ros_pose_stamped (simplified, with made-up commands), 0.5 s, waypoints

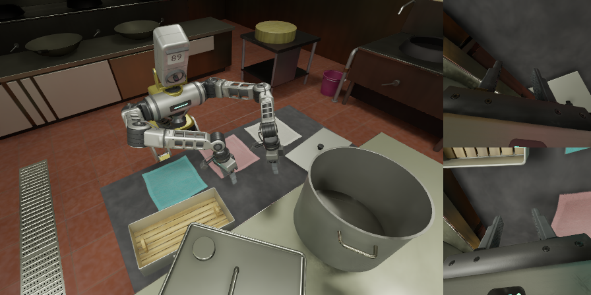R 525 7 116, 18 16 -97, -98 -6 -19, 53. L 596 219 117, 24 16 -96, -66 75 -4, 53. Base. Camera 1029 -365 892, -61 40 -69, 56 83 -1
right_pose: {position: {x: 0.5254, y: 0.0068, z: 0.1156}, orientation: {x: -0.730, y: 0.673, z: -0.011, w: 0.122}}
right_gripper: {position: 0.0528}
left_pose: {position: {x: 0.5956, y: 0.2191, z: 0.1168}, orientation: {x: -0.350, y: 0.925, z: 0.033, w: 0.144}}
left_gripper: {position: 0.0529}
base: {forward: 0.0000, left: 0.0000, turn_left: 0.000}

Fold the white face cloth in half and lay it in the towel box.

right_pose: {position: {x: 0.5113, y: 0.1847, z: 0.1222}, orientation: {x: -0.502, y: 0.843, z: 0.097, w: 0.166}}
right_gripper: {position: 0.0588}
left_pose: {position: {x: 0.5943, y: 0.3550, z: 0.1222}, orientation: {x: -0.507, y: 0.856, z: 0.053, w: 0.091}}
left_gripper: {position: 0.0589}
base: {forward: -0.0001, left: 0.0000, turn_left: 0.000}
